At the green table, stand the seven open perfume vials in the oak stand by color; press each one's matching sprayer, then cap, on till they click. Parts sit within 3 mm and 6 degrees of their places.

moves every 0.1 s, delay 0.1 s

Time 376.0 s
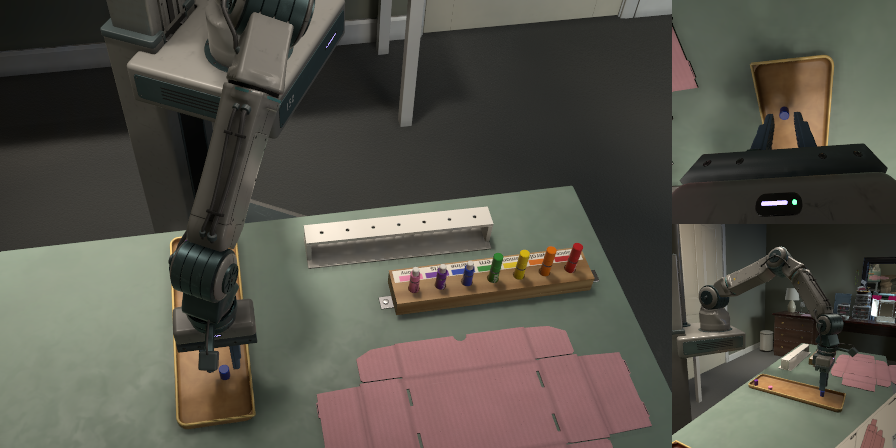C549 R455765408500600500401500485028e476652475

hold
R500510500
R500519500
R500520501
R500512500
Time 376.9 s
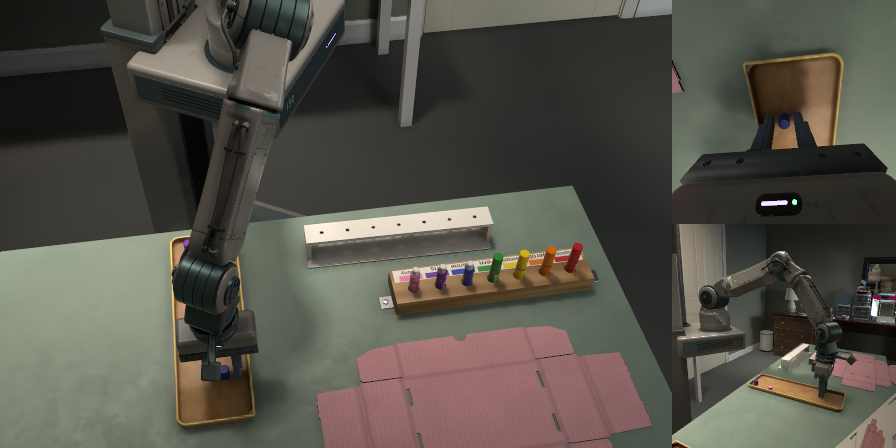C549 R455772409500600500401500485028e476656473

hold
hold
hold
R500492501
R501480501
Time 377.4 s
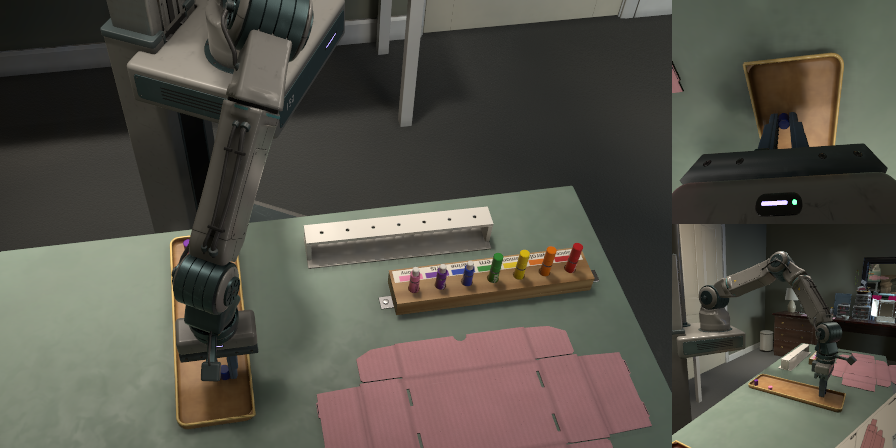C549 R455772409500600500401500485015e476655473

R507465503
R515456506
R527456511
R537464516
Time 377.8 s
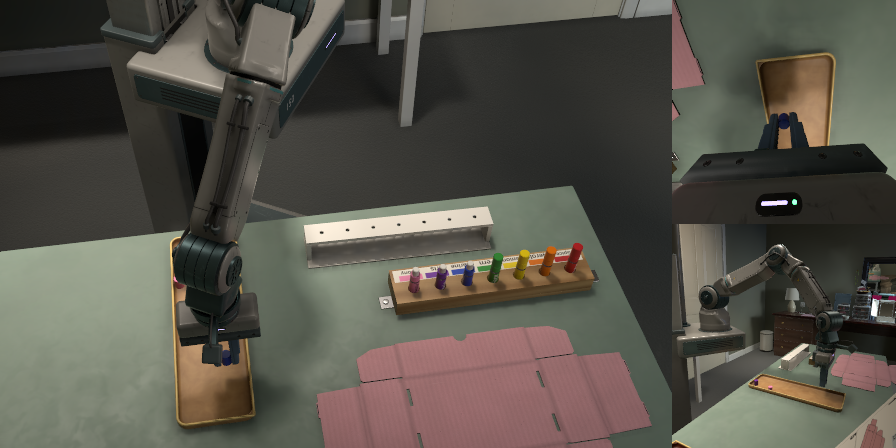C549 R459758410500600499401500485015e479644479

R546476519
R551487521
R554495522
R554499522
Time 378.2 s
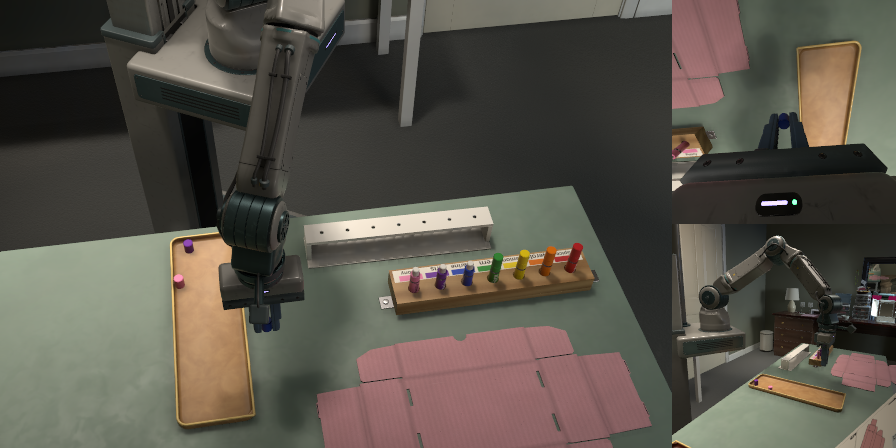C549 R477749418500600500401500485015e490637489

R554500522
R553500522
R553500522e529498521
R553500522
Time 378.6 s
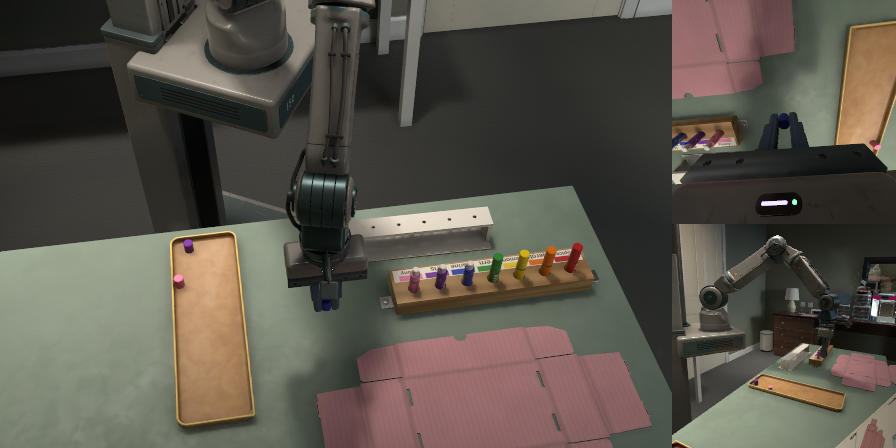C549 R499749426500600500401500485015e501635497

R554500523
R554500522
R554500522
R553500522
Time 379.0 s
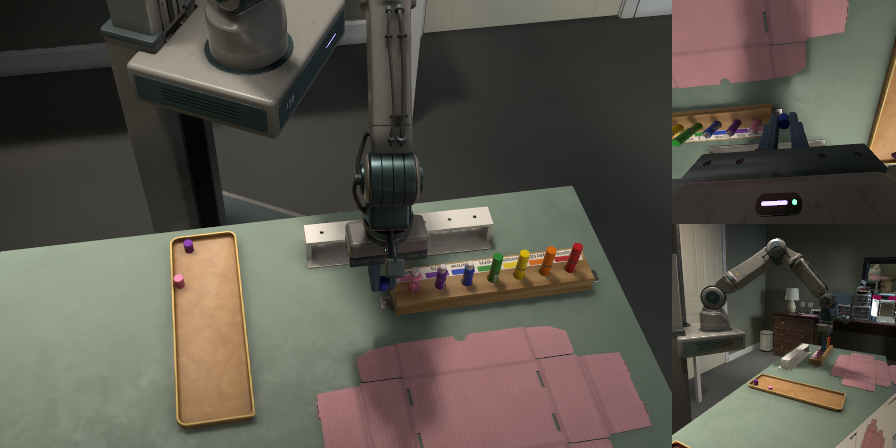C549 R520749435500600499401500485015e511635505

R553500522
R553500522
R548501520
R539502516
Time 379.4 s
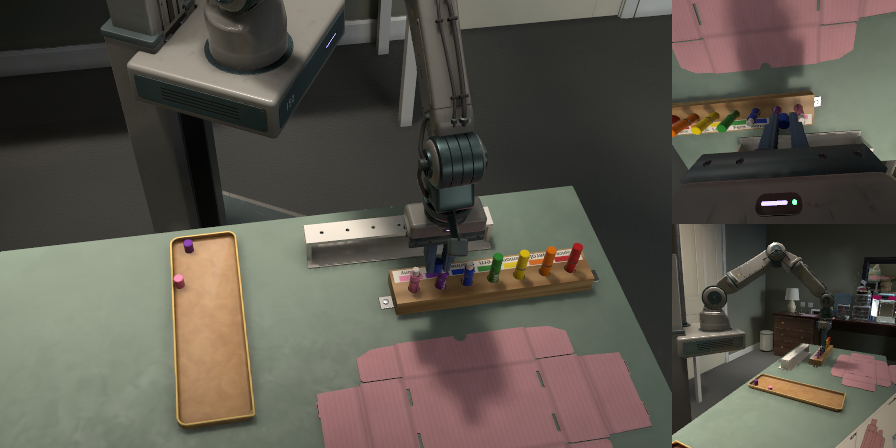C549 R542749444500600500401500485015e520638512

R525502511
R512501505
hold
hold
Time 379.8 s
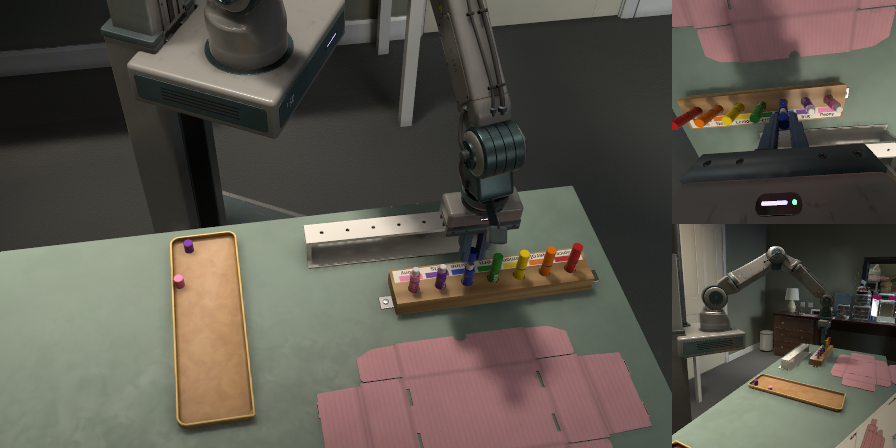C549 R551750448500600500401500485015e523639514

hold
R500500500
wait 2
R500503500
R500506500
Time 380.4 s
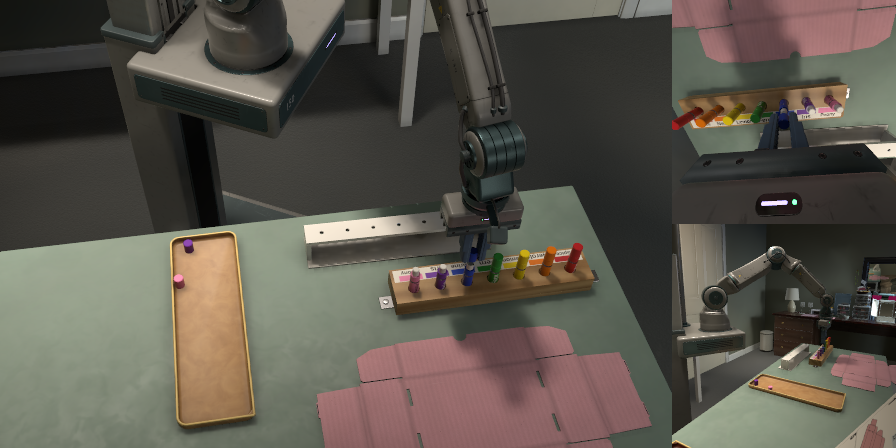C549 R551750448500600500401500485015e523639514

R500508500
R500508500
R500508500
R499508501
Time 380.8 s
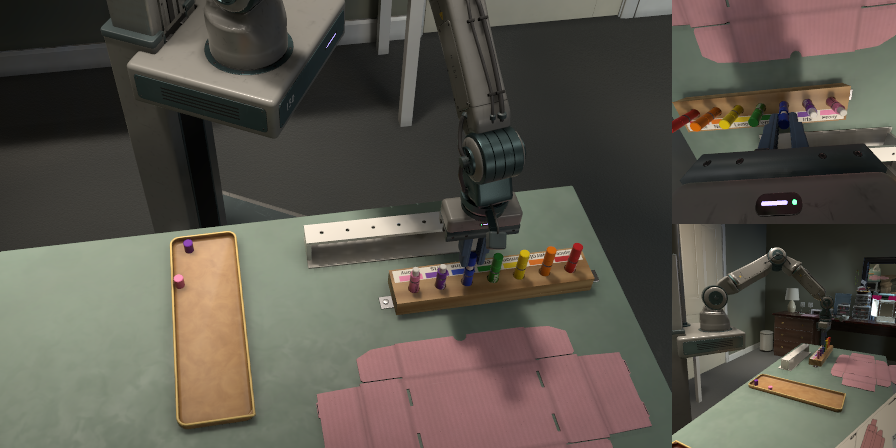C549 R551753448500600500401500485015e524641513

R499507501
R499505501
R500503500
hold
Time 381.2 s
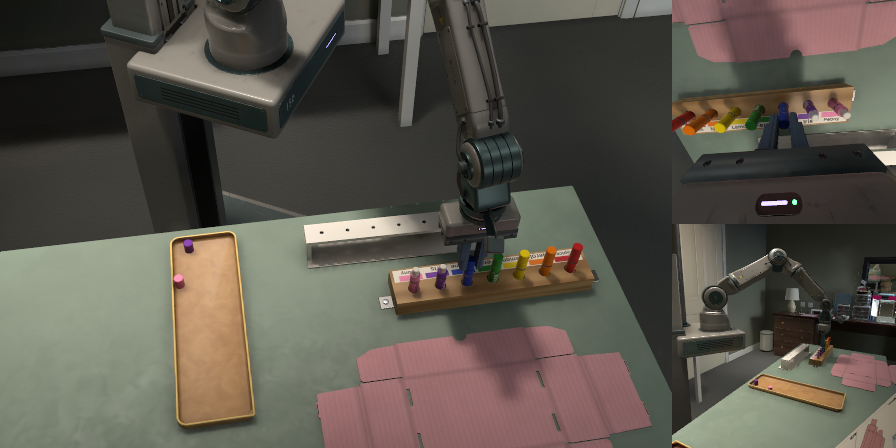C549 R551755448500600499401500485015e524642513

hold
R499507501
R498512502
R498515503
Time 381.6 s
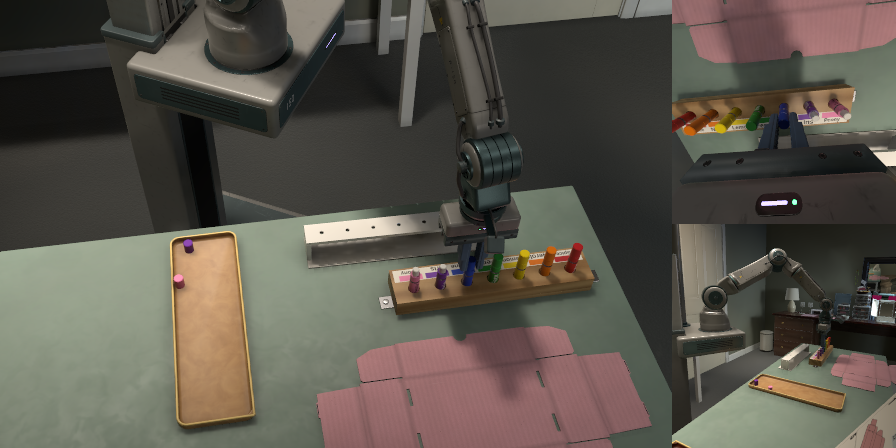C549 R551755448501600499401501485015e524642512

R498517503
R498517502
R498514502
R499506501
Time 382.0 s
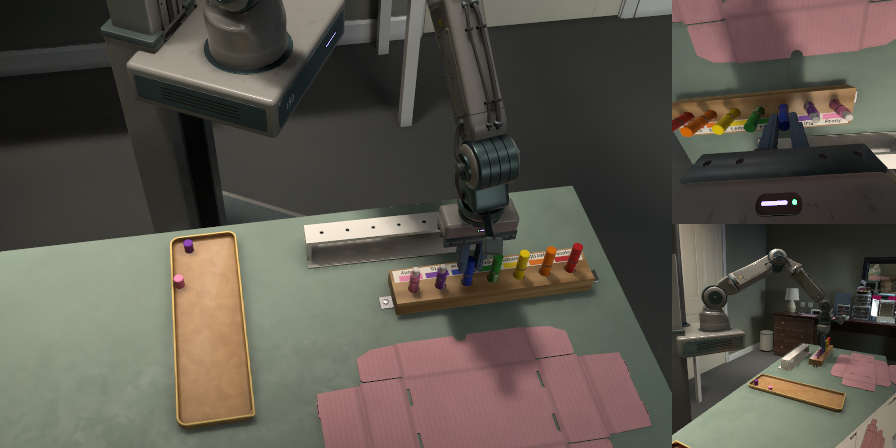C549 R550757448501600499401501485015e524642512

R500500499
R501499499
hold
hold
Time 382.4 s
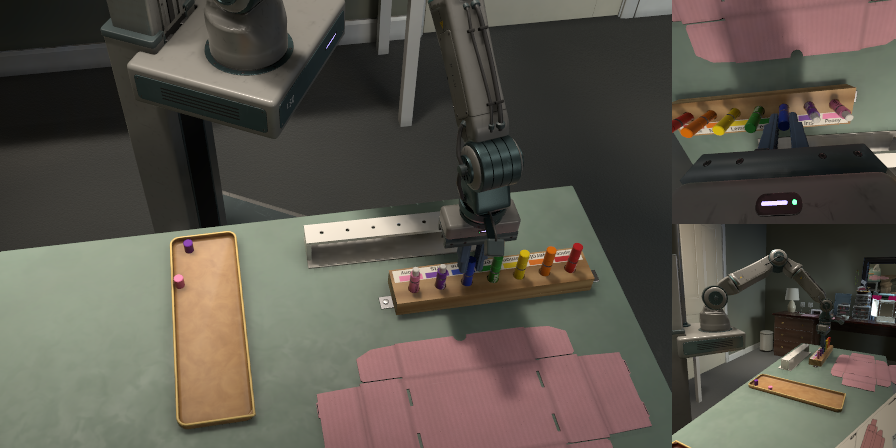C549 R551756448500600500401500485015e524643512

hold
R500499500500500500513
hold
hold
hold
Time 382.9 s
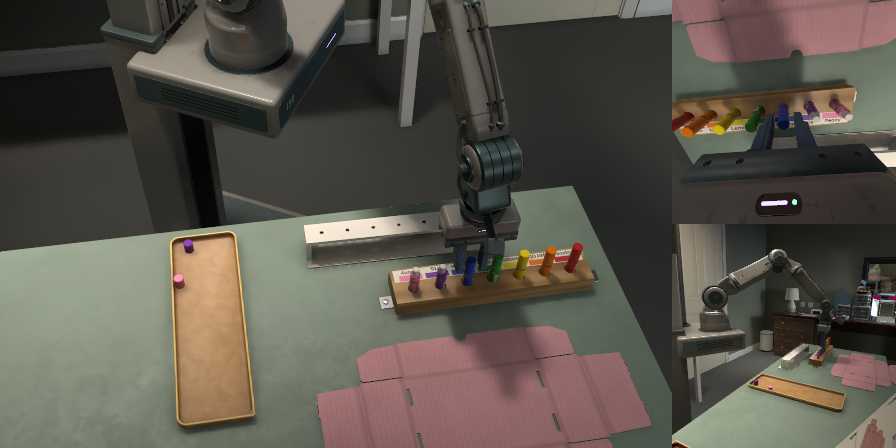C549 R551756448500600500401500485028e524643512

R500498500
R500488500
R497476500
R480474503e489478510
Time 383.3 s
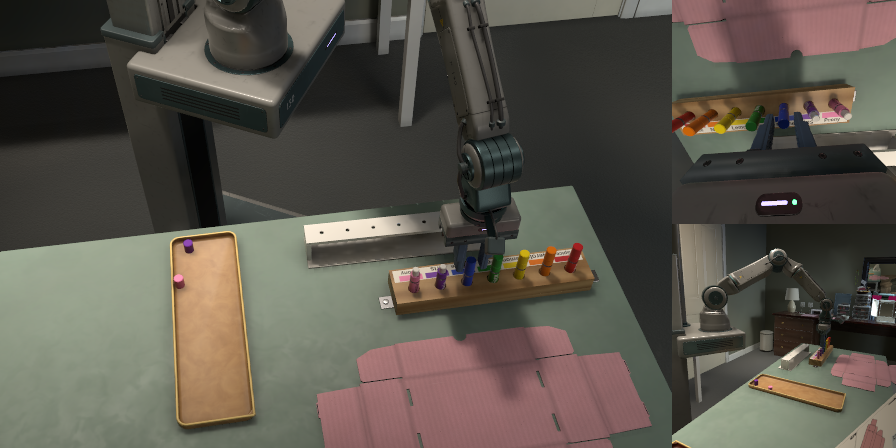C549 R551753448500600500401500485028e523640513

R461481507
R448491510
R445496511
R444500511
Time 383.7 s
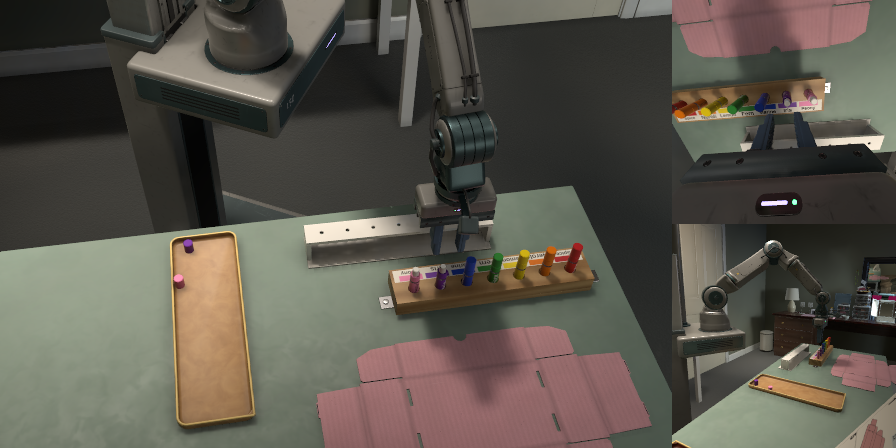C549 R535747451500600499401500485028e515629516

R444500511
R444500510
R444500510
R444500510
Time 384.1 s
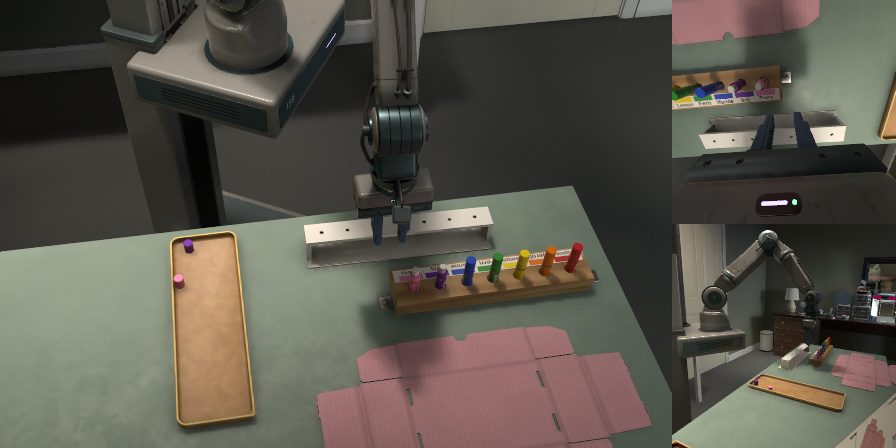C549 R513746455500600499401500485028e504622514

R444500510
R444500510
R444500511
R444500511
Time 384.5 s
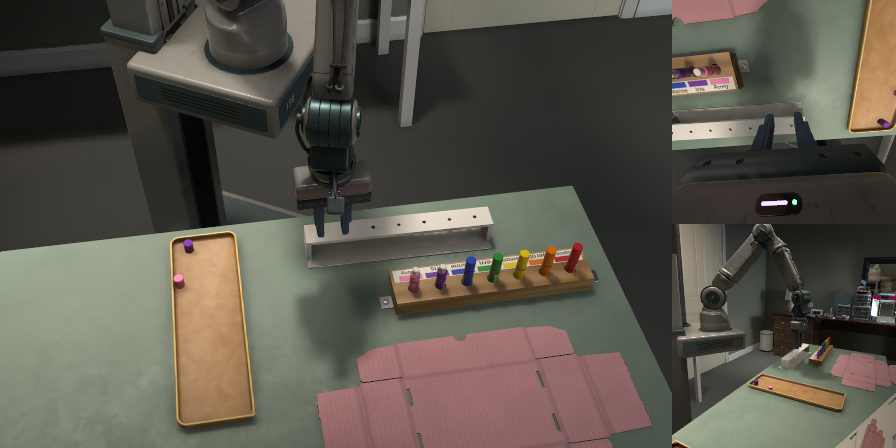C549 R487746460500600500401500486028e492616512

R444500511
R444500510e473494494
R444500510
R444500510
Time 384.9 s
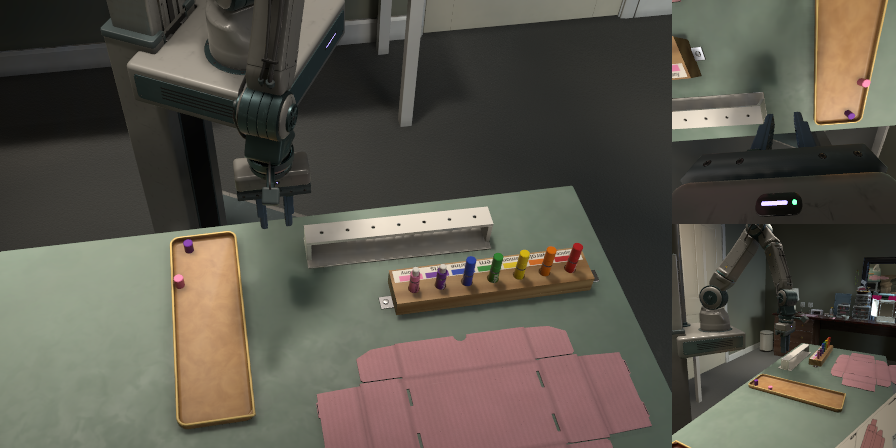C549 R467746463500600500401500486028e480613510

R444501510
R445505510
R448512510
R457526509
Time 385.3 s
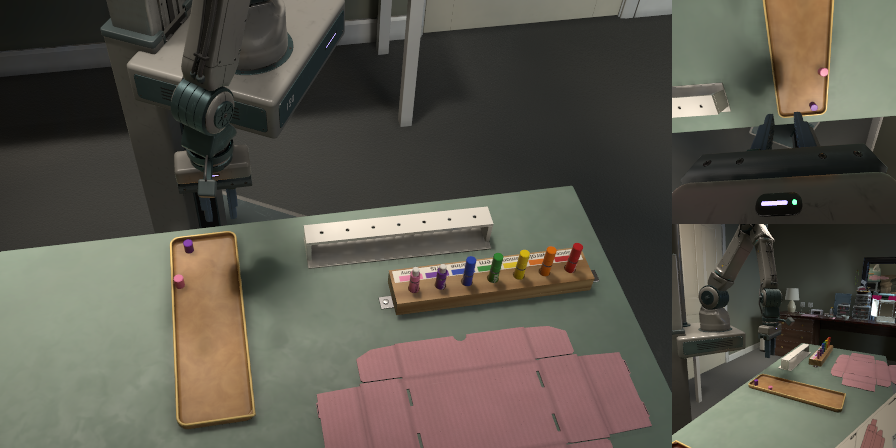C549 R445748468500600500401500486028e466613506

R468538506
R482540503
R493533501
R499519501
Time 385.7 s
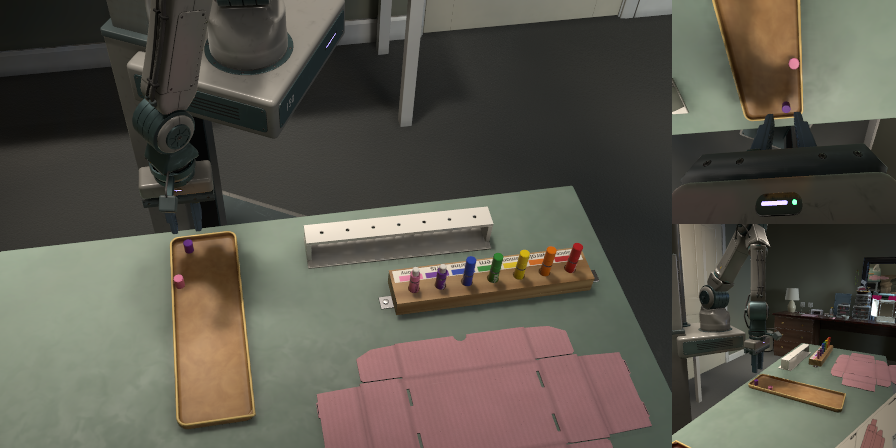C549 R434762470500600501401500486028e455622494

hold
hold
hold
R500500500
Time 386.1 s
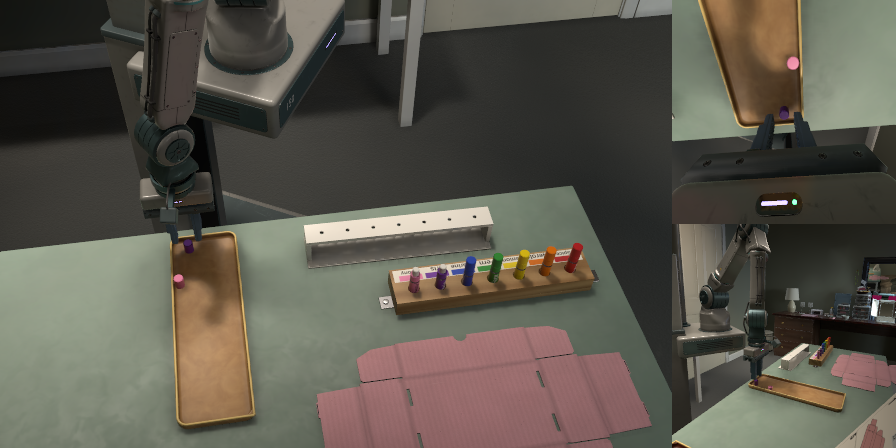C549 R434765470500600500401500486028e453623493

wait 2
R500510500
R500519500
R499520500
R499512500
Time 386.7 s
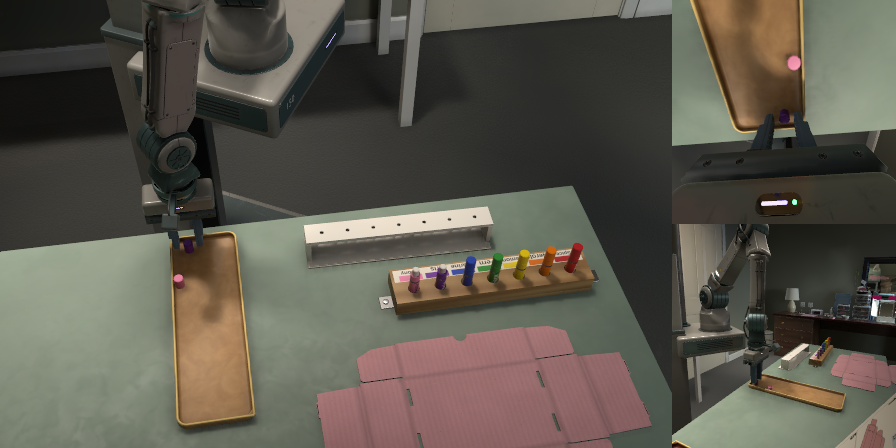C549 R433771470500600501401500486028e450627490

R500505500
hold
hold
R501500501500500500472
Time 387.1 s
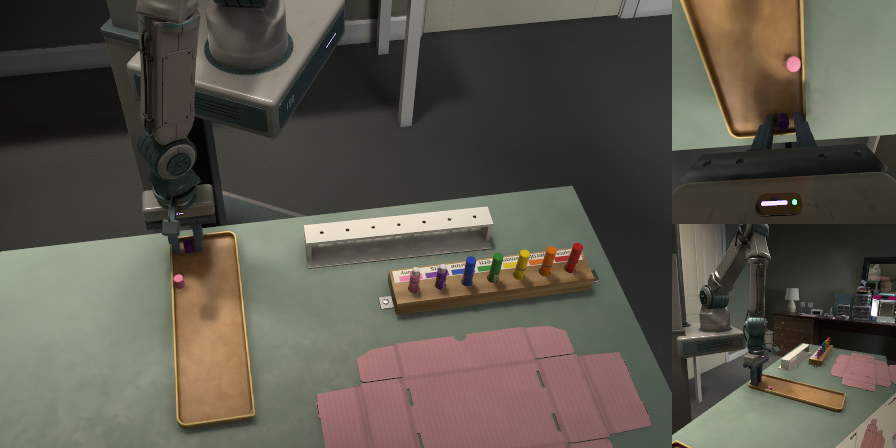C549 R433772470500600500401500486028e449628489

hold
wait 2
R500498500
R501486499
R504471499
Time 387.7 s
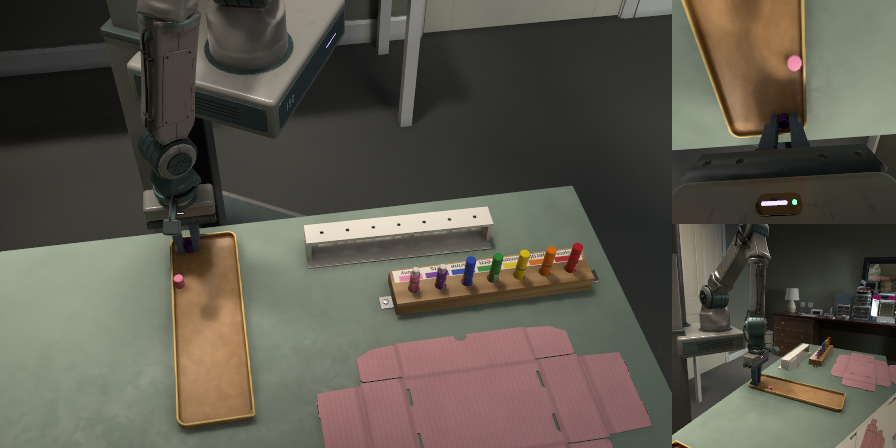C549 R434771471500600500401500486015e450627490

R512458497
R523454495
R537460492
R547471490
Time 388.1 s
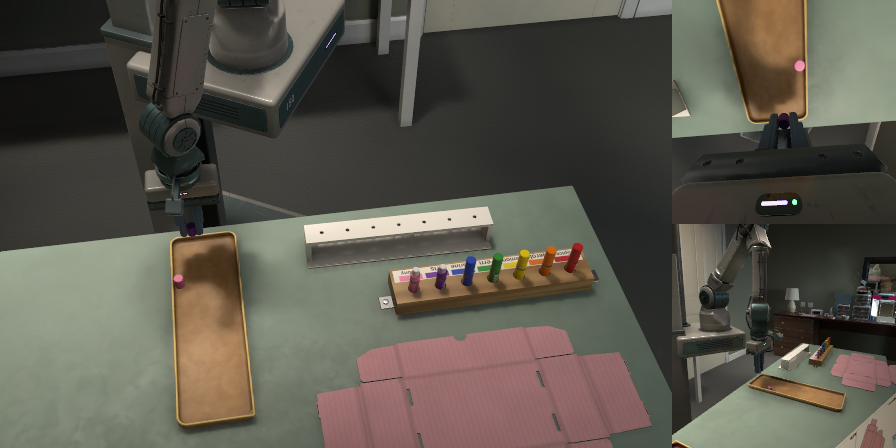C549 R440755469500600500401500486015e465616502

R554484488e543495517
R558493487
R559498487
R559500487
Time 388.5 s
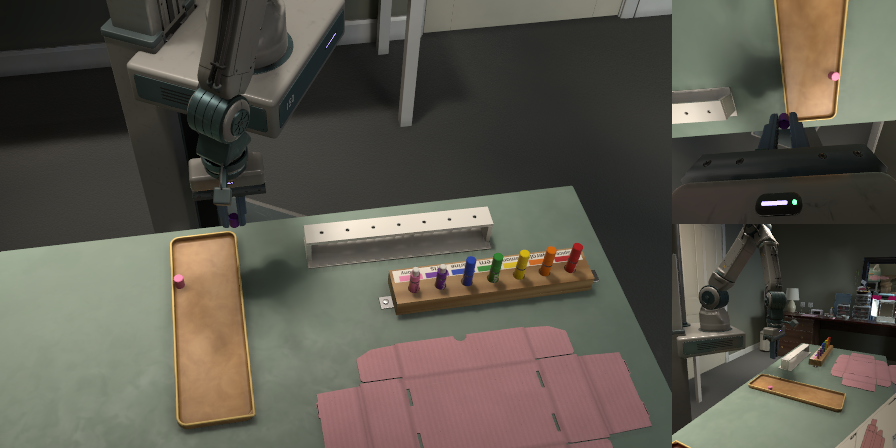C549 R462749464499600500401499486015e481615508

R558500487
R559500487
R559500487
R559500487
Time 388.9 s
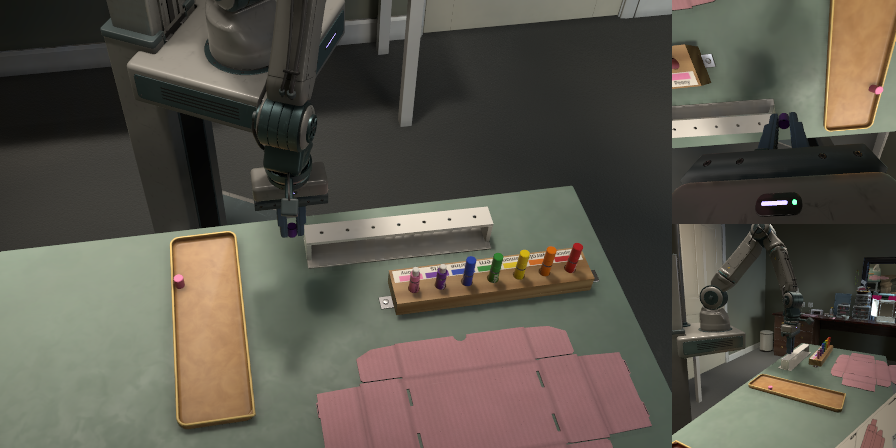C549 R488749458499600500401499486015e495619510

R558500486
R558500487
R558500487e531518506
R559500487
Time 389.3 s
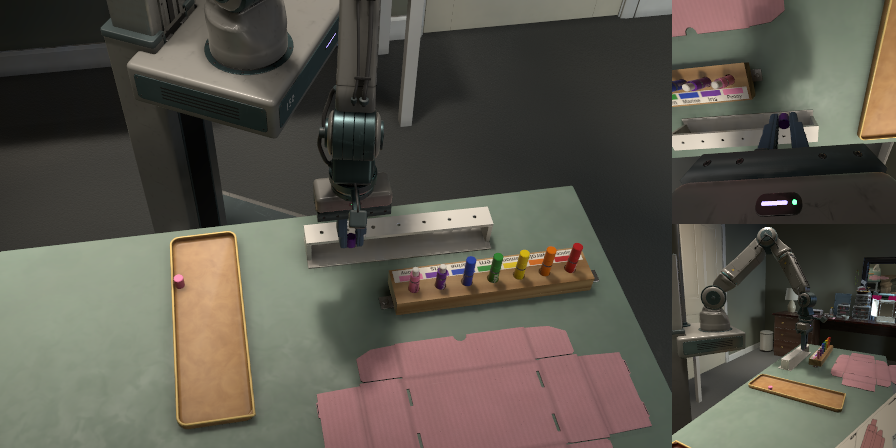C549 R509749453499600500401499486015e507625512

R559501487
R557501487
R548502489
R537502492
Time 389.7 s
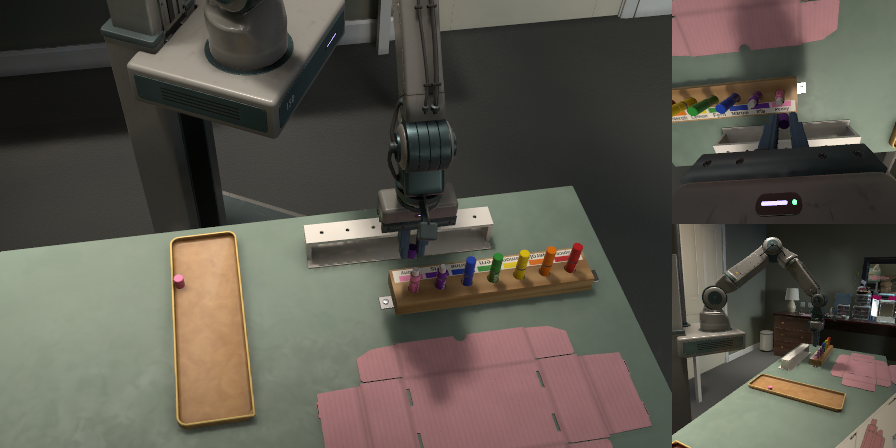C549 R532749448500600500401500485015e517634513

R520501496
R507500498
hold
hold
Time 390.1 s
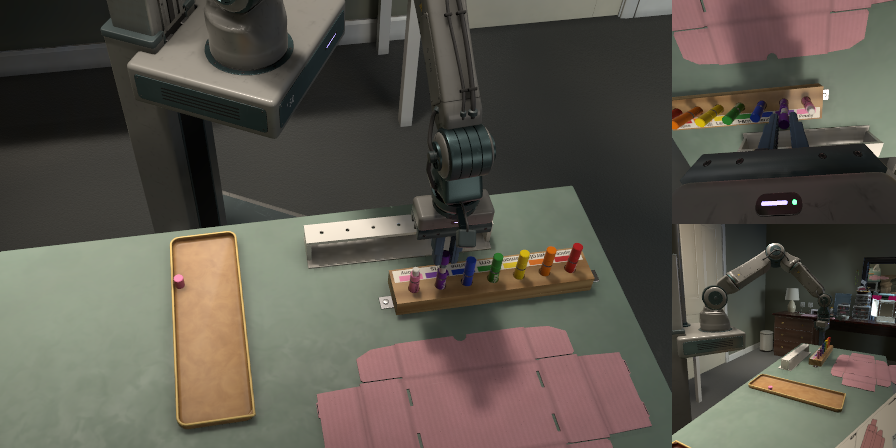C549 R540750446500600500401500485015e519636513

R500500500
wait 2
R500503500
R501506499
R501508499
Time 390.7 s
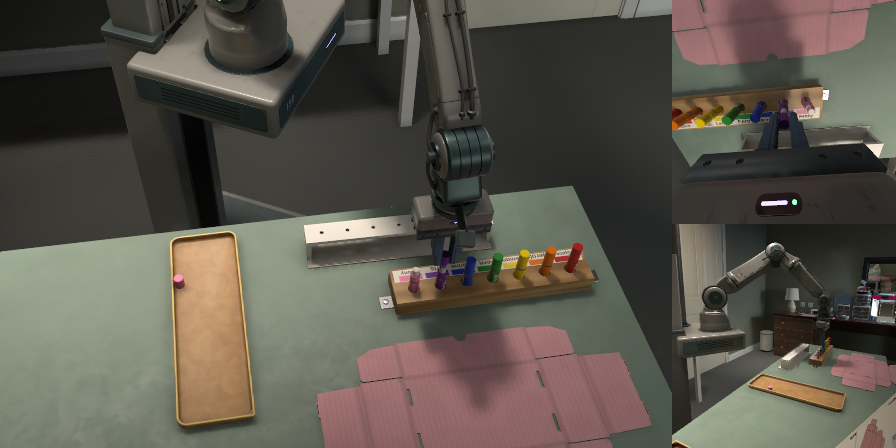C549 R540750446500600500401500485015e520637512

R500509500
R499508501
R499507501
R500506500
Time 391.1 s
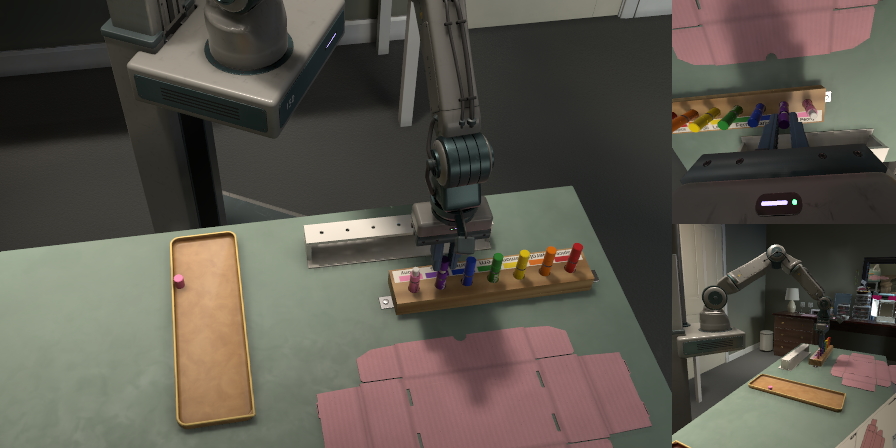C549 R540754446500600500401500485015e520638511

R499506500
hold
hold
R500502501
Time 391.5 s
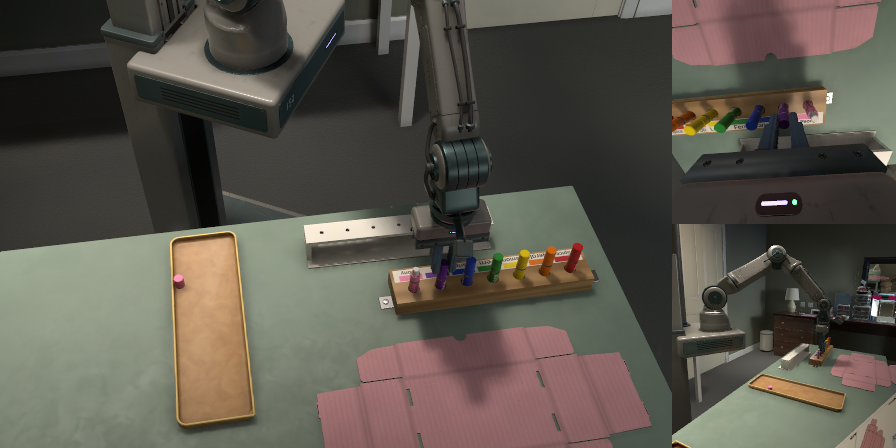C549 R540755446500600499401500485015e520639511

hold
hold
R499507501
R499512501
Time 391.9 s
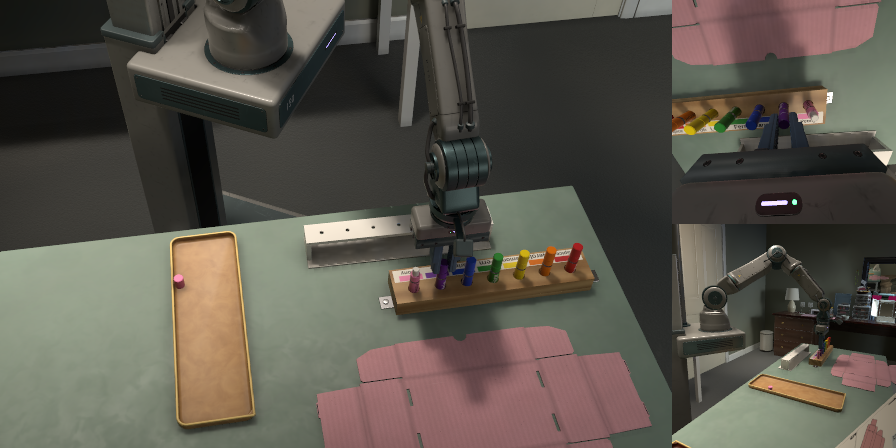C549 R540755446500600499401500485015e520639511

R498514502
R498516503
hold
R499513502
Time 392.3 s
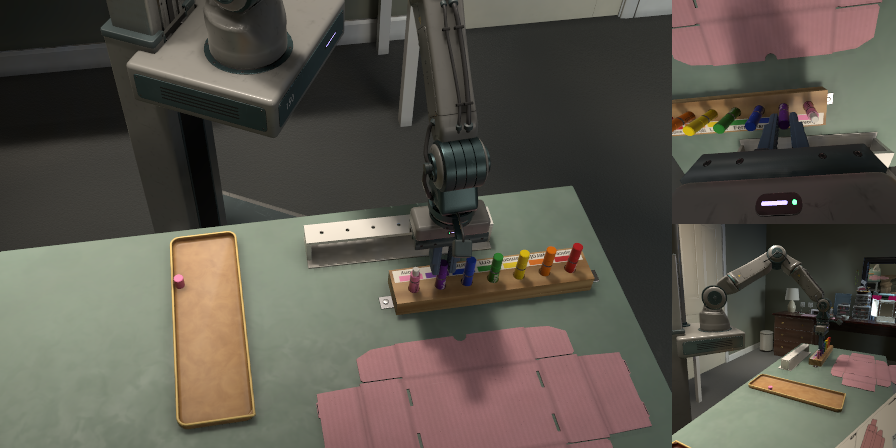C549 R539756446501600498401501485016e520639510

R500505501
R500500500
R501498499
hold
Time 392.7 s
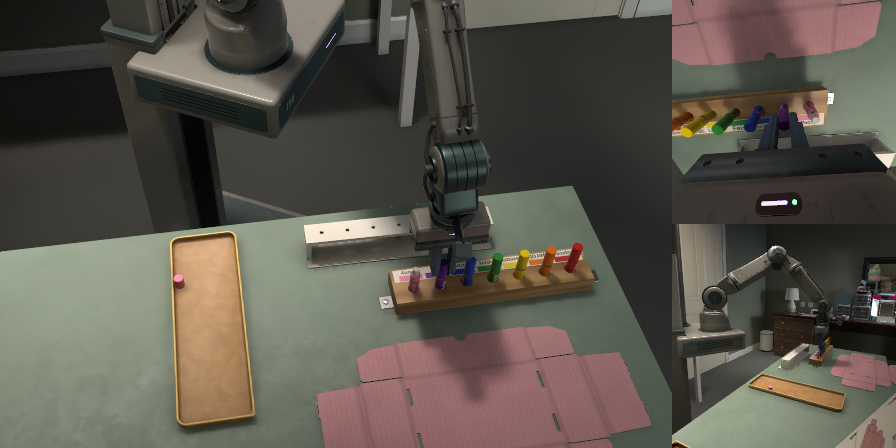C549 R540756446500600500401500485015e520640510

hold
hold
R500500500500500500513
hold
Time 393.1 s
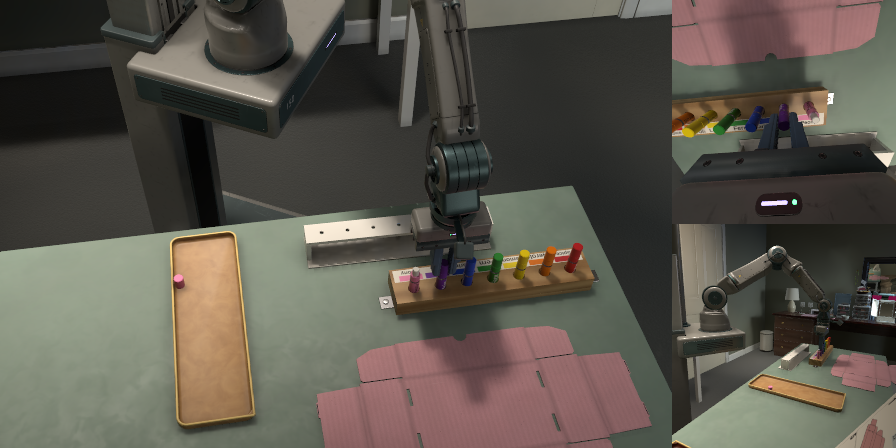C549 R540756446500600500401500485028e520640510

hold
hold
R499498500
R498487500
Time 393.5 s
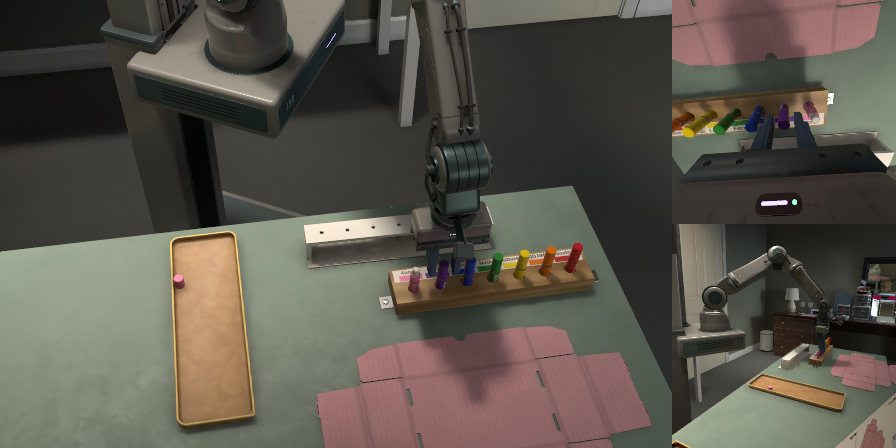C549 R540756446500600500401500485028e520640510

R494476500
R478474501
R459481502
R446490502e477478499
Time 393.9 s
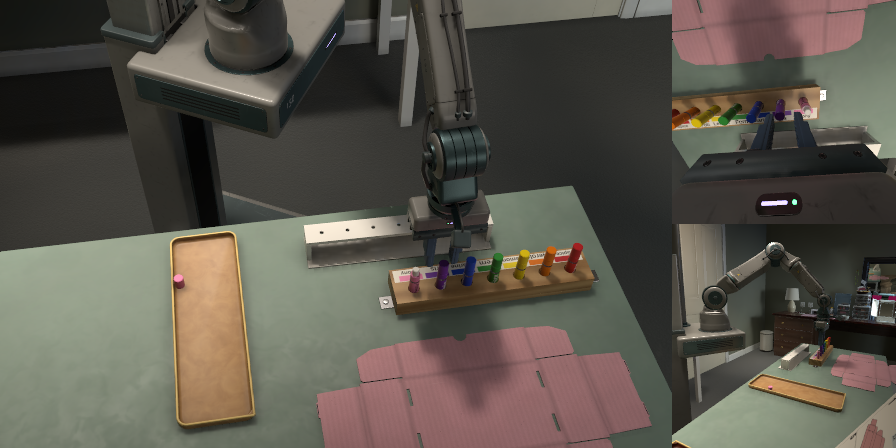C549 R532747446500600499401500485028e515632513

R444496503e477482497
R444500503e477485494
R443500503
R443500502
